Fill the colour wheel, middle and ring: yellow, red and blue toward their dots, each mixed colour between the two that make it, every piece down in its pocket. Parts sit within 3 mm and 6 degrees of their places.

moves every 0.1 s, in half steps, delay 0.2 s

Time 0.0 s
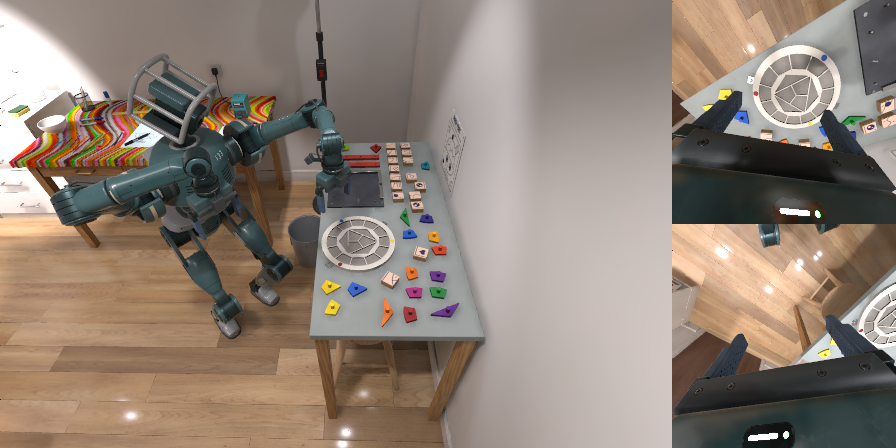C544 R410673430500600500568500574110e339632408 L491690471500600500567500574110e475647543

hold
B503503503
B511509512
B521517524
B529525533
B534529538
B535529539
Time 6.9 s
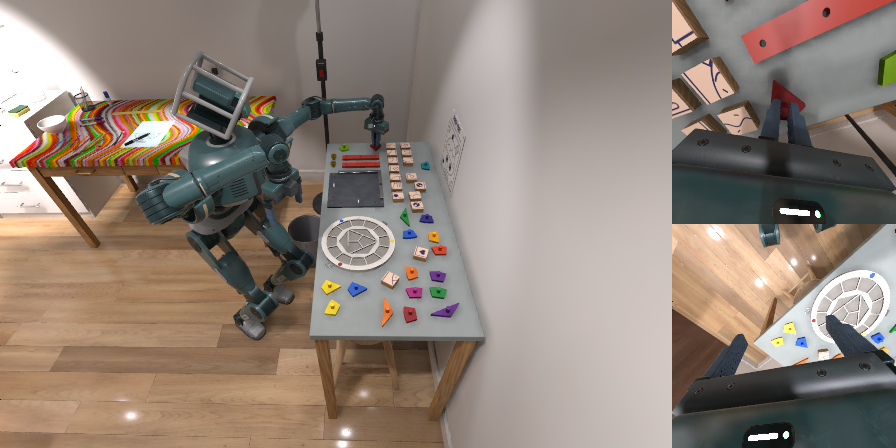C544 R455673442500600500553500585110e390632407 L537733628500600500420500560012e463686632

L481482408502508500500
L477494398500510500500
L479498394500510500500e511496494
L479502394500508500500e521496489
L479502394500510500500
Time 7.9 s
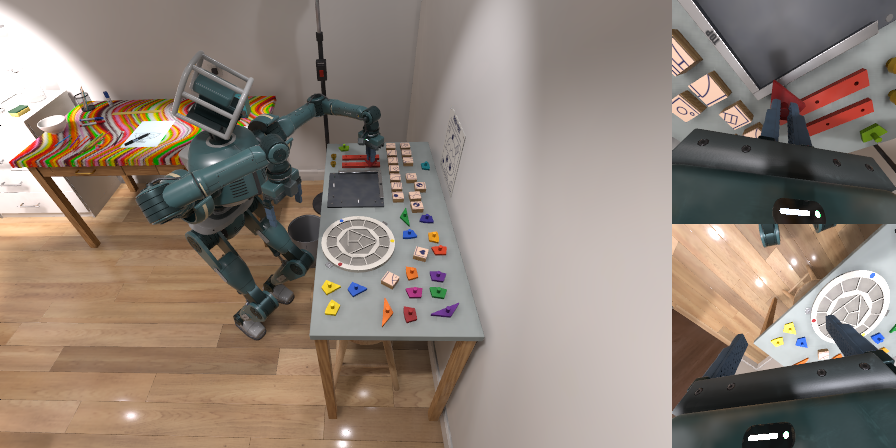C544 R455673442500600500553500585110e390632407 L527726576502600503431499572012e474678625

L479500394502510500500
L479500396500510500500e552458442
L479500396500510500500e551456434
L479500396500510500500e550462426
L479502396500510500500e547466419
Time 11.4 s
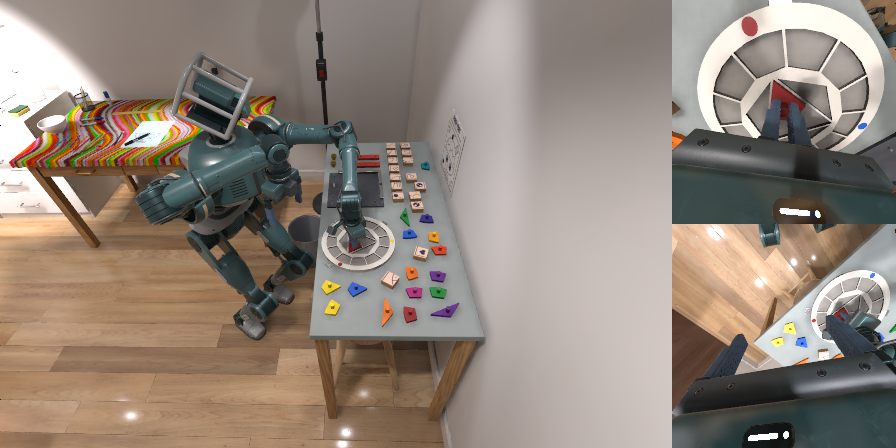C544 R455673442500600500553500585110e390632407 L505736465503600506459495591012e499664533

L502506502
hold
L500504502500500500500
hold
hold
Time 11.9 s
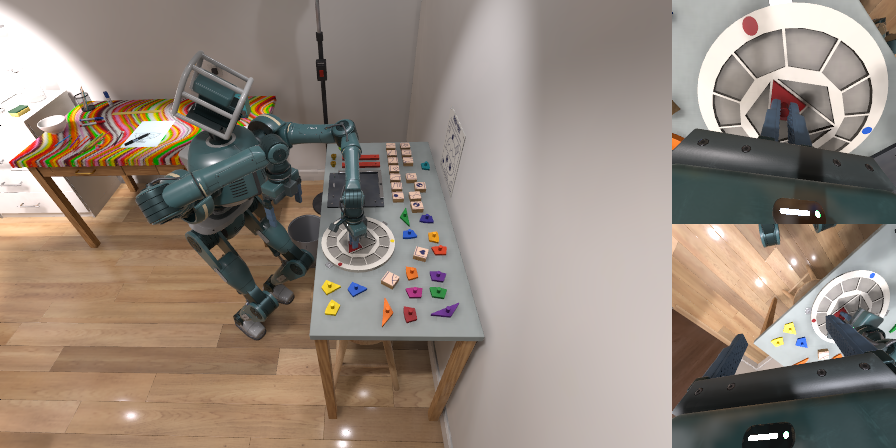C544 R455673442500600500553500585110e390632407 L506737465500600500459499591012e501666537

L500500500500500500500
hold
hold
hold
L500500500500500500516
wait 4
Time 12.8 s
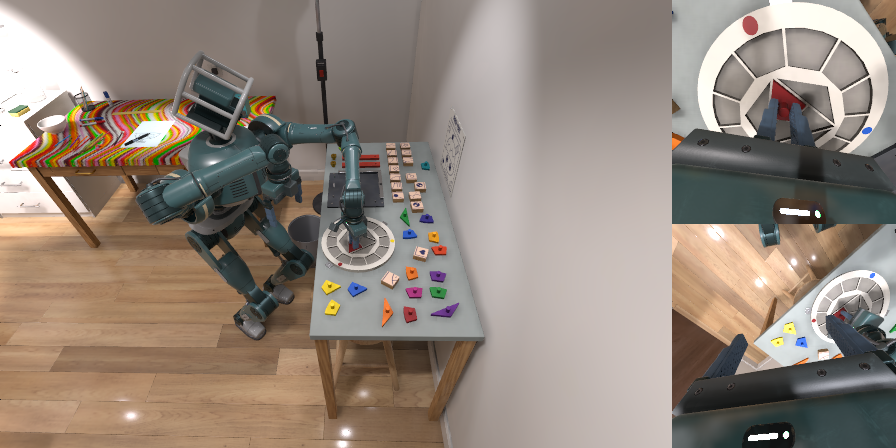C544 R455673442500600500553500585110e390632407 L506737465500600500459500591027e501666538

L500482500
L500462502
L506460511500496502500
L516470524501490504500
L533484546497480507500
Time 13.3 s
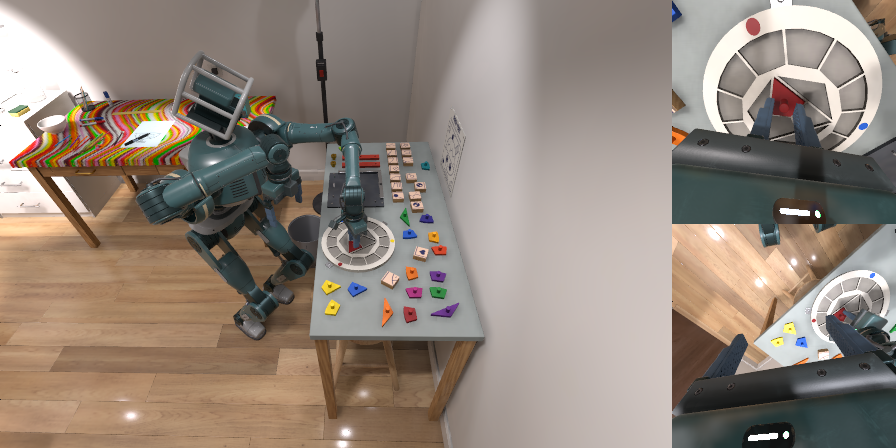C544 R455673442500600500553500585110e390632407 L506732465500600500459500591028e501663539

L546494564495470507500
L553498573495464509500
L555500575493464509500
L555502575493466509500
L553500575493466507500e501504575
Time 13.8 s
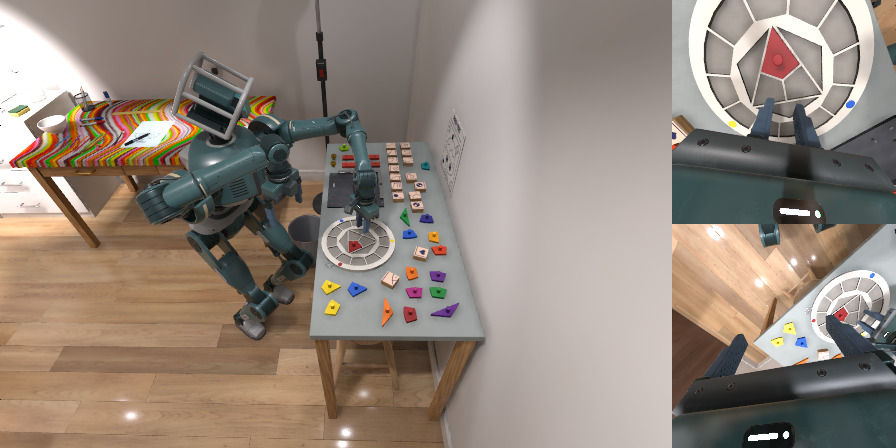C544 R455673442500600500553500585110e390632407 L515728479494600496440499580028e504663553

L553500577491464507500e497504575
L555500577491464507500e492508574
L555500577491464505500
L555500575491464505500
L555500573491466505500
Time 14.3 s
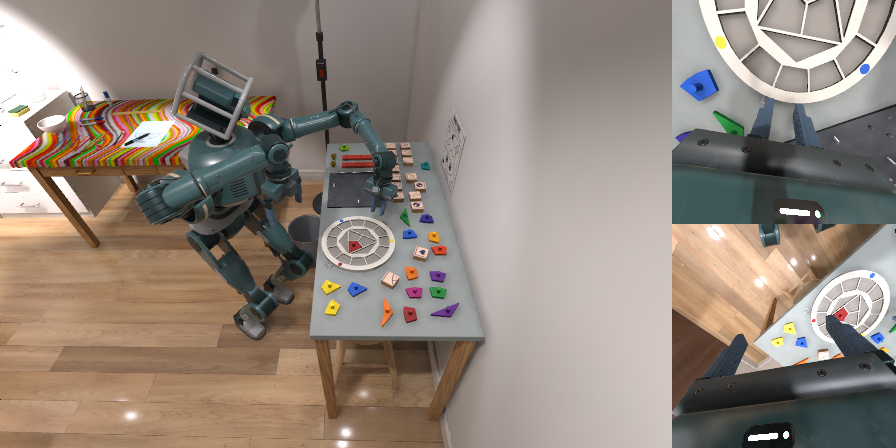C544 R455674442500600500553500585110e390632407 L530729500490598485417499555028e504665575

L555500575490466503500
L553500575490464501500
L553500575490464501500
L555500575488466502500
L555500575488466502500e485506535
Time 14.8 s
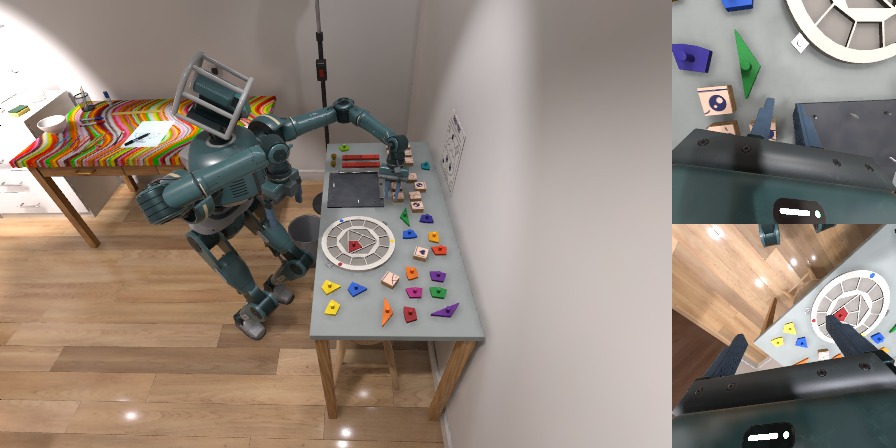C544 R455673442500600500553500585110e390632407 L547728523494596472402500520028e499670594

L555500575490464499500
L555498575490464499500
L555500577490466499500
L555500577490466497500
L555500575489464495500
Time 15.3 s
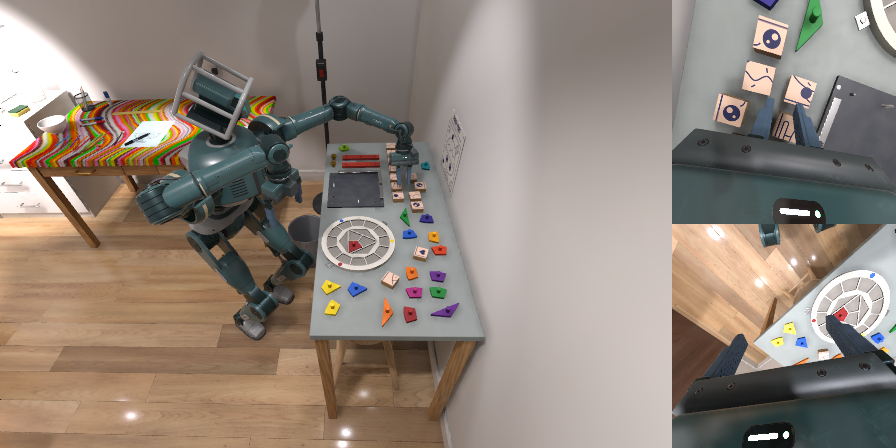C544 R455673442500600500553500585110e390632407 L561728542503592462401499490028e495672602

L555500575489464495500
L557500575489464495500
L555500575491466495500
L555500575491466493500
L555500575491464493500
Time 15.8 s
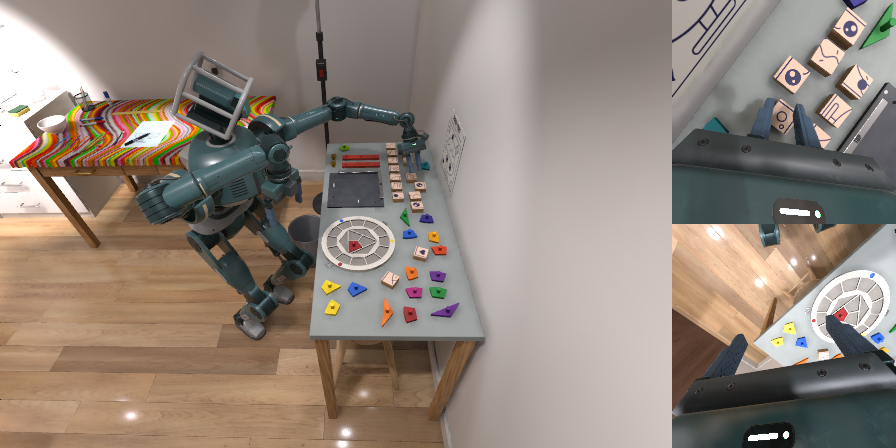C544 R455673442500600500553500585110e390632407 L578728566522587456411499454028e493675606

L553500571493466493500
L548502566493470493500
L535510546495478495500
L522520527497486496500
L510516511
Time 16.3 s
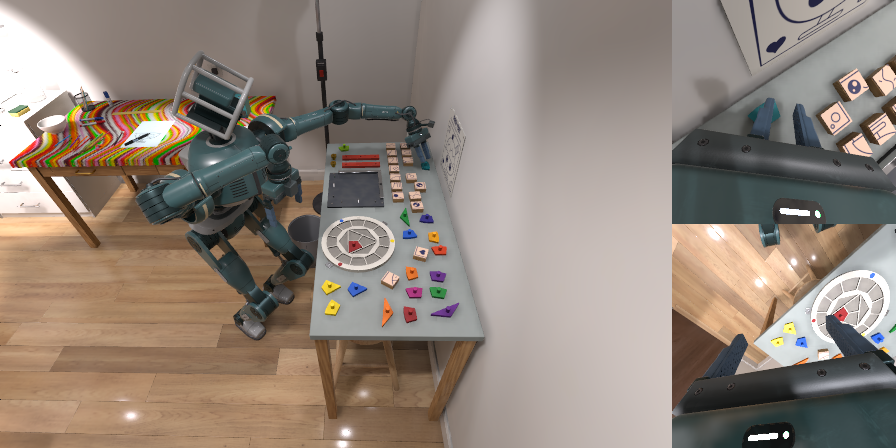C544 R455673442500600500553500585110e390632407 L591728584539582459428500431028e495678603

hold
hold
hold
hold
L496514503
L492528503500500500494
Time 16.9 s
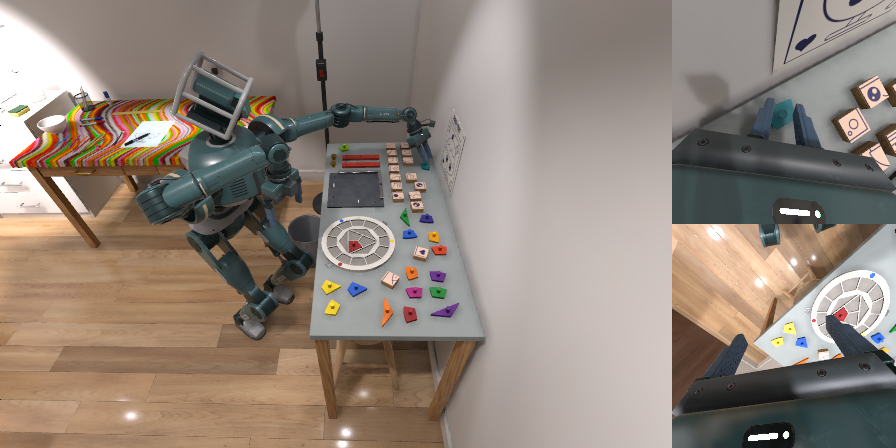C544 R455673442500600500553500585110e390632407 L594731588543581460432500427028e496680601

L494532501
L498524500
L500514500
hold
hold
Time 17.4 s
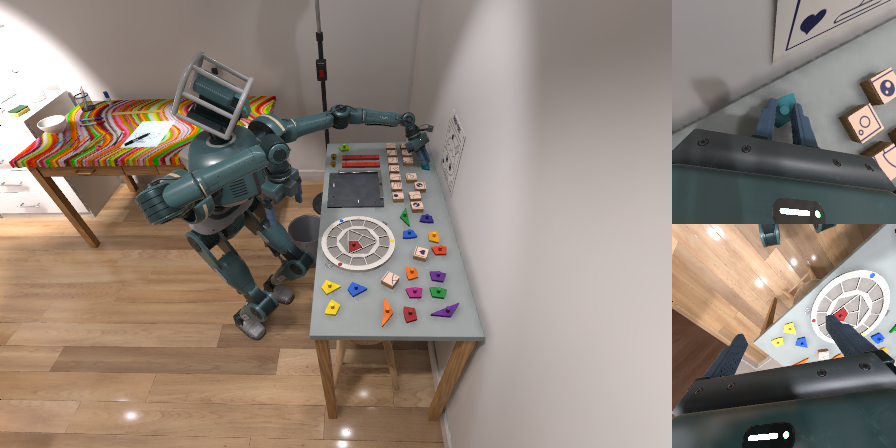C544 R455673442500600500553500585110e390632407 L593737588543581460432500427022e495682602

L500500500500500500478
hold
hold
hold
hold
hold
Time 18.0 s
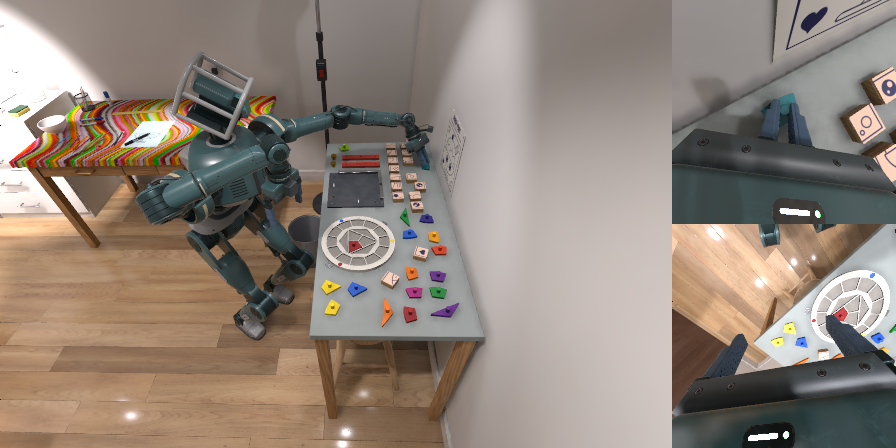C544 R455673442500600500553500585110e390632407 L593738588543581460432500427013e495682602

L500482500e497484505
L498462498500498500500
L488446488500492500500
L476444473500488502500
L462460459500480502500
L450480445498472502500
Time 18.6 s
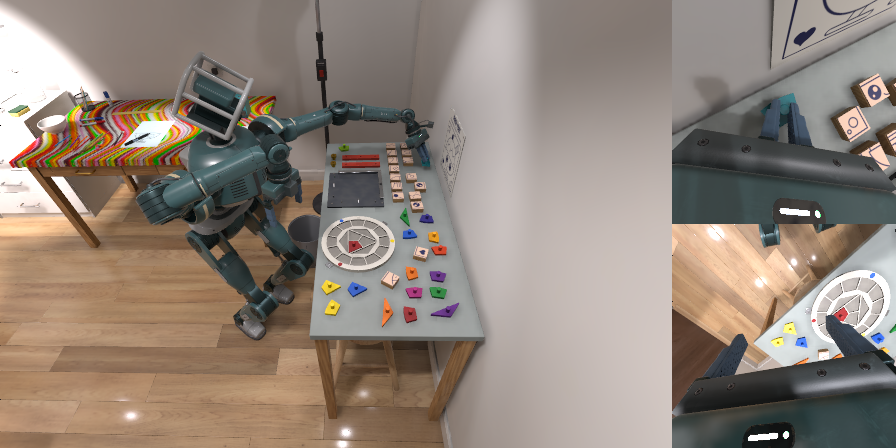C544 R455673442500600500553500585110e390632408 L591729586545581462435500424013e491676608

L442492434496468503500
L435498428499466504500
L435500425499464504500
L435502425499464504500
L433502427499464504500
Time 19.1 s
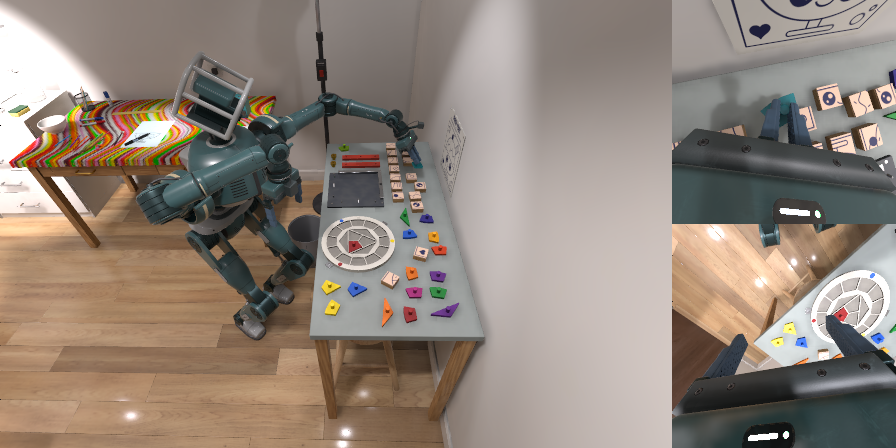C544 R455673442500600500553500585110e390632408 L576725569552582475459498409013e482675619

L433502427499462504500
L435502426501462504500e530480467
L435500426501464504500e536476458
L435500426499464504500e541476448
L433502427499462506500e545474435
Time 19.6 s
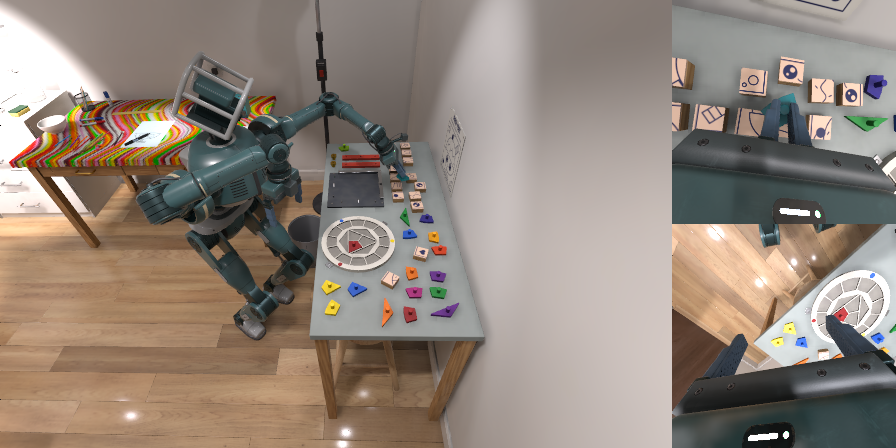C544 R455673442500600500553500585110e390632407 L558725548555583494493498400013e488672613

L433502427501462506500e547470420
L433500425501462504500
L433500425501462504500
L433502427501462506500
L433502425501462506500
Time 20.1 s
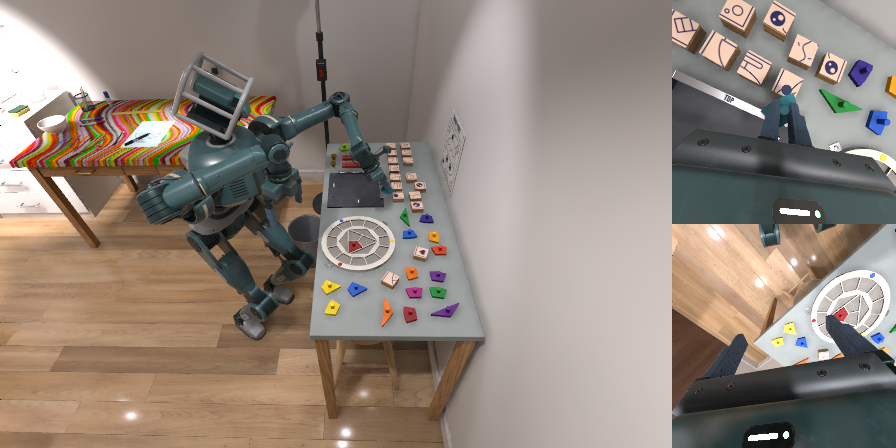C544 R455674442500600500553500585110e390632407 L541725530552585512525498403013e498666596

L433502425501464504500
L433500425501462504500e511488391
L431500425501462506500
L440510434501468504500e496496402
L450524445501474504500e490492417
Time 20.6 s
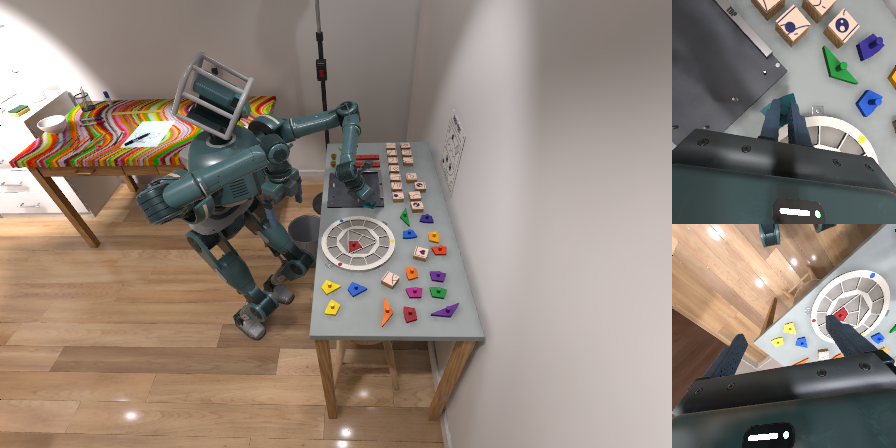C544 R455674442500600500553500585110e390632407 L522725509540587530558501418013e504662566

L469530466500482502500
L488530488
L500522500
hold
hold
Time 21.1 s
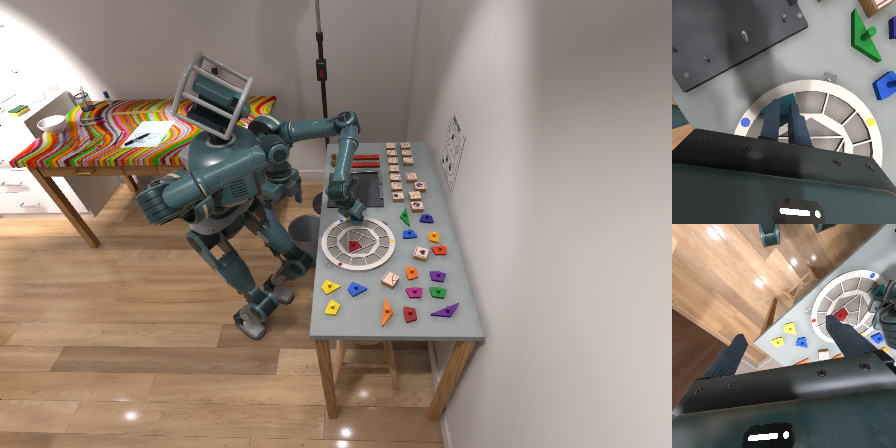C544 R455674442500600500553500585110e390632407 L511731497531587538573504432013e503663547

L502500498500498502500
L502502498
L500506500500498500500
L500508500
L502506502
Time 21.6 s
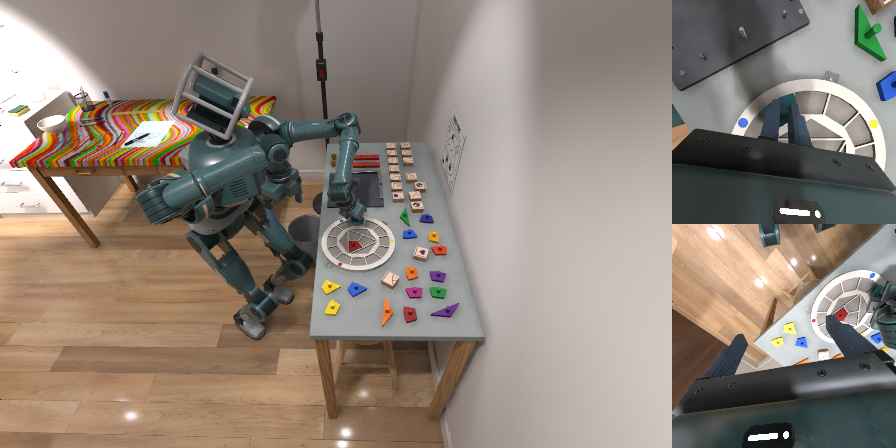C544 R455674442500600500553500585110e390632407 L511732497530587538574504433013e503664547

L505502503
L502504502505500493500
L500506498508500487500
L495508497508500487500
L496508499507500489500
